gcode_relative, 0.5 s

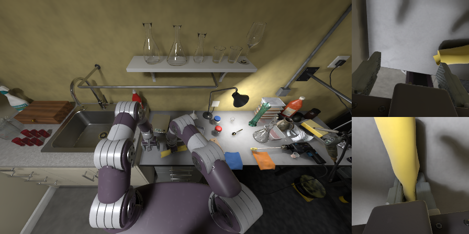R 446 26 814, 0 0 -100, 93 37 0, 21. L 428 179 888, -10 -1 -100, 1 -100 0, 92. Base. Head 0 48. Camera 22 1 1694, 67 0 -74, 0 -100 0

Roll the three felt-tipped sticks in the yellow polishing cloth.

T1 G91 G1 X9.0 Y4.0 Z1.4 A-0.1 B-0.4 C-2.8 S19.3
